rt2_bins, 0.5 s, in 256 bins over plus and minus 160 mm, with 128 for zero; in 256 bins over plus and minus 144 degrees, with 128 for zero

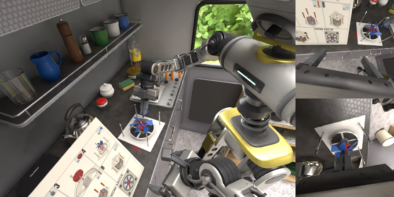R 403 -197 966, 29 37 -89, -79 61 0, 3. L 390 106 1002, 43 -47 -77, -74 -67 0, 110. Base. Camera 441 306 1491, -10 -74 -66, -98 20 -8

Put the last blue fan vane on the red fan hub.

0 136 137 109 127 129 128 255 128 128 128 128 128 128 0 128 128 128
